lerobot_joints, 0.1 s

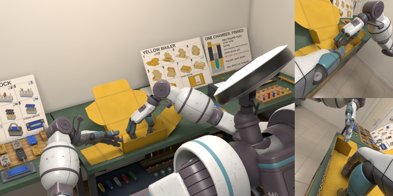R joints 87 18 -44 89 71 -85 -28, 772 57 903, 0 1 -100, 19 98 1, 38, tips 21 29 153, 29 87 154, 6 88 154. L joints 70 47 -22 94 106 -98 17, 639 257 955, -68 -46 -58, -70 65 31, 35, tips 73 -128 91, 37 -177 120, 6 -189 126. Torso joints 380. Base. Camera -561 690 1849, 80 -40 -45, -47 -88 -5
{"right_j1.pos": 86.6, "right_j2.pos": 18.2, "right_j3.pos": -43.8, "right_j4.pos": 88.8, "right_j5.pos": 70.8, "right_j6.pos": -84.9, "right_j7.pos": -28.2, "right_grip.pos": 32, "right_thumb_x.pos": 20.6, "right_thumb_y.pos": 28.6, "right_thumb_z.pos": 152.5, "right_index_x.pos": 29.4, "right_index_y.pos": 86.7, "right_index_z.pos": 154.4, "right_middle_x.pos": 6.3, "right_middle_y.pos": 87.8, "right_middle_z.pos": 154.2, "left_j1.pos": 69.8, "left_j2.pos": 47.4, "left_j3.pos": -21.7, "left_j4.pos": 94.3, "left_j5.pos": 106.2, "left_j6.pos": -97.8, "left_j7.pos": 17.3, "left_grip.pos": 29, "left_thumb_x.pos": 72.6, "left_thumb_y.pos": -127.8, "left_thumb_z.pos": 91.5, "left_index_x.pos": 36.8, "left_index_y.pos": -177.0, "left_index_z.pos": 120.0, "left_middle_x.pos": 6.4, "left_middle_y.pos": -189.3, "left_middle_z.pos": 125.7, "t1.pos": 379.7, "forward.pos": 0.0, "left.pos": 0.0, "turn_left.pos": 0.0}

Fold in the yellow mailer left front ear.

{"right_j1.pos": 86.0, "right_j2.pos": 18.3, "right_j3.pos": -44.0, "right_j4.pos": 88.6, "right_j5.pos": 70.6, "right_j6.pos": -84.3, "right_j7.pos": -28.8, "right_grip.pos": 33, "right_thumb_x.pos": 21.2, "right_thumb_y.pos": 28.9, "right_thumb_z.pos": 153.0, "right_index_x.pos": 29.6, "right_index_y.pos": 87.3, "right_index_z.pos": 154.1, "right_middle_x.pos": 6.3, "right_middle_y.pos": 88.0, "right_middle_z.pos": 154.3, "left_j1.pos": 69.4, "left_j2.pos": 45.6, "left_j3.pos": -23.1, "left_j4.pos": 98.4, "left_j5.pos": 106.5, "left_j6.pos": -94.1, "left_j7.pos": 32.1, "left_grip.pos": 29, "left_thumb_x.pos": 72.7, "left_thumb_y.pos": -127.7, "left_thumb_z.pos": 91.5, "left_index_x.pos": 37.8, "left_index_y.pos": -177.8, "left_index_z.pos": 118.7, "left_middle_x.pos": 5.8, "left_middle_y.pos": -190.1, "left_middle_z.pos": 125.1, "t1.pos": 379.3, "forward.pos": -0.1, "left.pos": -0.1, "turn_left.pos": 0.0}
